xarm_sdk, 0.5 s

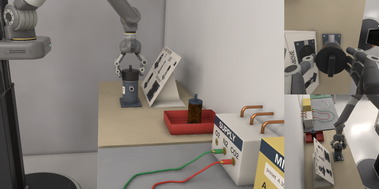R 576 10 173, 0 0 -100, -100 5 0, 88, tips 0 -57 176, 30 53 178, 0 54 178, -30 53 178. Base. Camera 430 -1439 508, 14 94 -30, 99 -14 2
arm.set_servo_cartesian([576.1, 10.2, 172.9, -179.9, -0.1, -92.7])
arm.set_gripper_position(489)
arm.move_thumb(0.0, -56.8, 176.4)
arm.move_index(30.3, 52.8, 178.1)
arm.move_middle(0.0, 54.0, 178.3)
arm.move_ring(-30.3, 52.8, 178.0)
base.move(0.0, 0.0, 0.0)

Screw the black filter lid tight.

arm.set_servo_cartesian([576.5, 10.4, 172.9, -179.9, -0.2, -90.3])
arm.set_gripper_position(384)
arm.move_thumb(0.0, -26.0, 171.4)
arm.move_index(30.3, 36.9, 176.1)
arm.move_middle(0.0, 37.7, 176.3)
arm.move_ring(-30.3, 36.9, 176.0)
